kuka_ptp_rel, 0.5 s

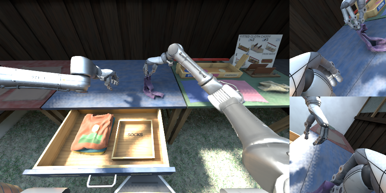R joints 63 33 -35 84 91 -67 -25, 728 -15 927, 2 31 -95, 25 92 31, 0, tips 17 40 135, 26 53 135, 9 55 137, -11 51 131. L joints 87 76 -96 129 44 -45 74, 623 201 908, 10 -4 -99, -93 36 -10, 35, tips 14 -25 135, 25 -76 136, 6 -76 135, -12 -77 132. Torso joints 601. Base. Head 0 45. Camera 138 1 1302, 70 0 -71, 0 -100 0

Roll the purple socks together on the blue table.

R: PTP_REL {A1 5.93, A2 -7.84, A3 -2.23, A4 -13.47, A5 1.09, A6 -2.46, A7 -8.30}
R: SET_thumb({thumb_x 0.0, thumb_y 0.0, thumb_z 1.0})
L: PTP_REL {A1 0.02, A2 0.00, A3 0.01, A4 0.06, A5 -0.02, A6 -0.06, A7 0.04}
L: GRIP(35.2)
